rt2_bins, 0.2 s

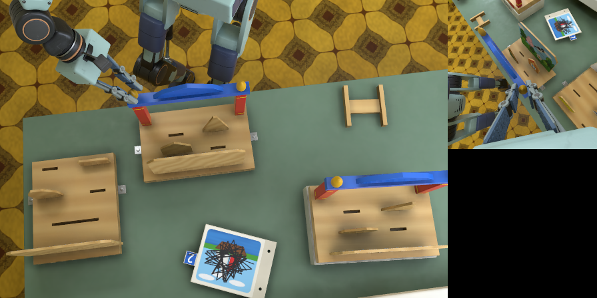R 376 42 246, -7 46 -88, 99 15 0, 21. Camera 634 395 1194, -23 -10 -97, -42 91 0

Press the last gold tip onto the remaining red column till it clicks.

0 127 128 125 128 128 128 255
